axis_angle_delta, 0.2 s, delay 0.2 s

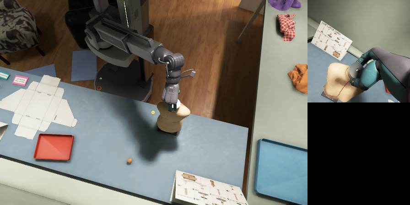R 284 666 1212, -1 16 -99, 96 29 4, 44, tips 16 16 122, 24 74 123, 6 75 123, -8 29 64, -17 31 56. Base. Camera 635 755 2178, -29 -18 -94, -52 86 0

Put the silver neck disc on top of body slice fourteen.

position: 0.0 -0.1 -0.7; gripper: 4.6; thumb: 0.0 -0.1 0.0; index: 0.0 0.1 0.0; middle: 0.0 0.1 0.0; ring: -0.1 0.0 0.0; little: 0.0 0.0 0.0
base: 0.0 0.0 0.0
